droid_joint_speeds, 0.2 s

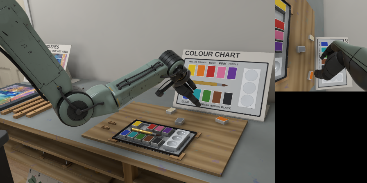R joints 49 19 88 27 -64 -87, 568 -452 947, 23 -57 -79, 93 38 -1, 31, tips 19 22 148, 20 90 150, 8 52 89, -13 48 79. Torso joints 738. Camera -428 -471 1348, 91 23 -33, 21 -97 -8

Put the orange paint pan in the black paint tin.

[0.27, 0.43, -0.54, 0.63, -0.17, -1.01, 0.73, 0.000, 0.000, 0.000, 0.000, 0.000, 0.000, 0.000, 0.000, 0.000, 0.000, 0.000, 0.000, 0.000]
